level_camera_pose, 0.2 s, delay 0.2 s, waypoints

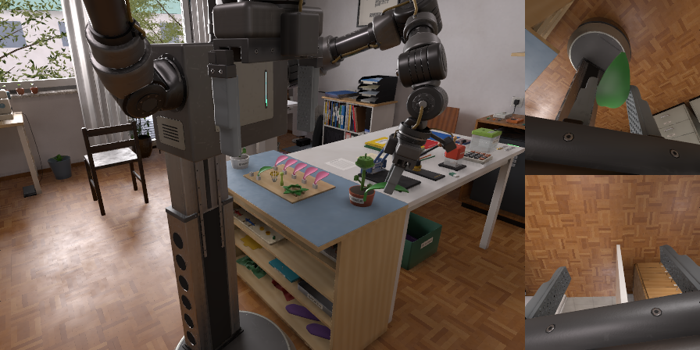R 9 91 351, 0 100 0, 69 0 73, 110. L 303 333 737, -24 97 8, -34 0 -94, 35. Base. Camera 681, -1 38 93, 100 2 0
R502523338500600500569500573110 L576583434476597508466500406035 B500500500

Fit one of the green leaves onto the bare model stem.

L576583434476597508465499406033 B500500632
